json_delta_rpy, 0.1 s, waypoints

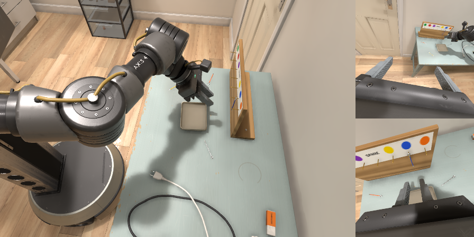R 712 -81 116, 65 -17 -74, -25 -97 0, 26. L 446 387 330, 70 -36 -62, -46 -89 0, 110. Base. Camera 550 -484 642, 8 54 -84, 99 -14 0

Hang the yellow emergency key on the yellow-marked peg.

{"right": {"position": {"x": -15.0, "y": 32.0, "z": 29.6}, "rotation": {"roll": -0.3, "pitch": 2.6, "yaw": 9.3}}, "left": {"position": {"x": -0.3, "y": -0.2, "z": 0.4}}, "base": {"forward": -0.5, "left": 0.0, "turn_left": 0.0}}
